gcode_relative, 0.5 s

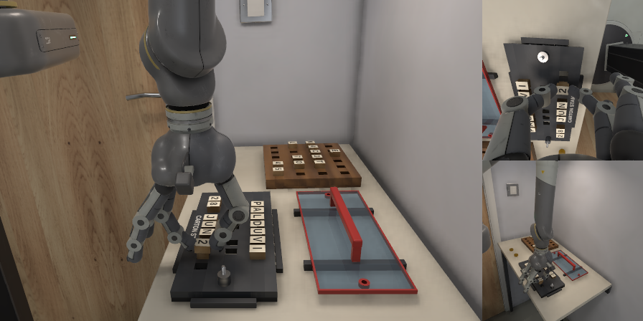R 351 -123 53, 1 4 -100, -98 20 0, 18, tips 0 -22 175, 30 95 176, 0 19 177, -30 95 176. Camera 347 -590 354, 13 92 -36, 99 -16 -4

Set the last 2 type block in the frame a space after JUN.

G91 G1 X-0.4 Y0.7 Z-7.4 A0.0 B0.0 C0.0 S3.2
M100 (thumb) 0.0 -6.3 2.1
M100 (middle) 0.0 9.9 4.5
